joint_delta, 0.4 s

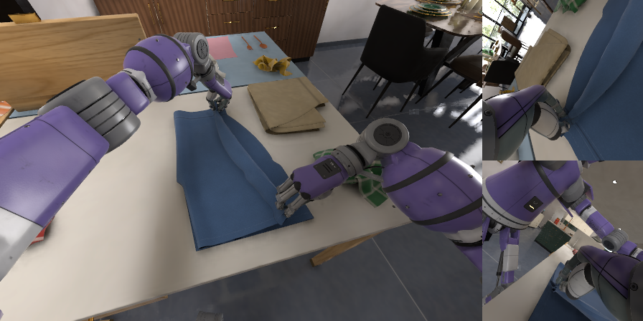R joints 65 42 -41 104 115 -87 -75, 358 -72 856, -23 38 -90, -47 76 44, 0, tips 11 47 121, 21 54 125, 2 58 126, -13 50 121. L joints 104 18 -62 39 69 -67 -62, 715 181 839, 20 38 -90, -34 89 30, 0, tips 19 -44 122, 21 -60 126, 4 -56 125, -12 -51 122. Torso joints 371. Base. Head 8 52. Camera 178 10 1243, 61 9 -79, 14 -99 0

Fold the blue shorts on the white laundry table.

R479493504433519469424500t508527485i498481491m502488494r500500500 L496491487498481507503500t498491496i499513495m500503498r500499500 B500500500
